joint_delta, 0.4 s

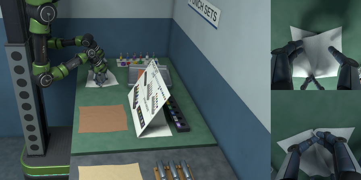R joints -40 -14 119 -25 -73 -141, 377 -38 839, 0 0 -100, -100 -3 0, 0, tips 0 -2 141, 12 9 144, -12 9 145. L joints -19 -25 130 -16 -67 -156, 362 151 860, 1 1 -100, 100 6 1, 68, tips 0 43 146, 12 -42 147, -12 -42 147. Torso joints 644. Base. Camera 410 -1687 1798, 11 85 -52, 99 -10 4

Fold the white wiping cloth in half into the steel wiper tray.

R506502498505502495500t500514492i500490496m500485494 L498527484500485497501t500500500i500500500m500500500 B499500501
